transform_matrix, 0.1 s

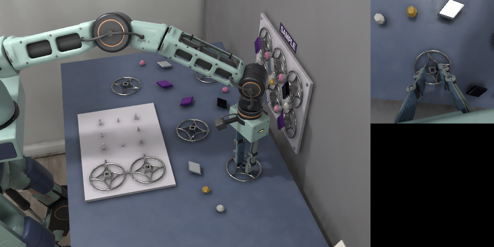R 689 -173 33, 0 0 -100, -37 93 0, 33. Base. Camera 339 -1037 1010, 15 73 -67, 98 -22 -1
matrix: -0.930 -0.368 0.001 0.689 -0.368 0.930 0.002 -0.173 -0.001 0.001 -1.000 0.033; gripper: 0.033
base: 0.000 0.000 0.000

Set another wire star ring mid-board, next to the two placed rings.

matrix: -0.930 -0.368 0.002 0.689 -0.368 0.930 0.002 -0.173 -0.003 0.001 -1.000 0.028
